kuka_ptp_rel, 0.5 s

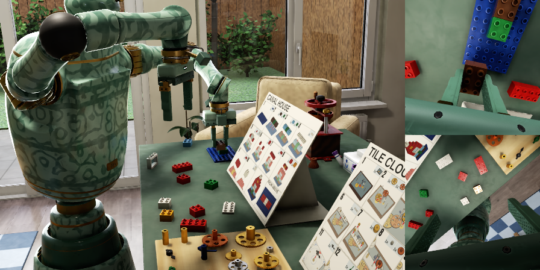R joints 131 32 -101 107 -99 107 -142, 450 -119 300, 0 0 -100, 0 -100 0, 110. L joints 102 76 -110 125 105 -88 20, 385 342 70, -1 0 -100, 84 54 -1, 30. Torso joints 254. Base. Camera 947 -1151 560, -37 89 -27, 93 38 -4

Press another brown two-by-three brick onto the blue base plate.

L: PTP_REL {A1 -2.08, A2 3.57, A3 0.51, A4 -4.85, A5 -1.24, A6 2.56, A7 -9.71}
L: GRIP(20.7)
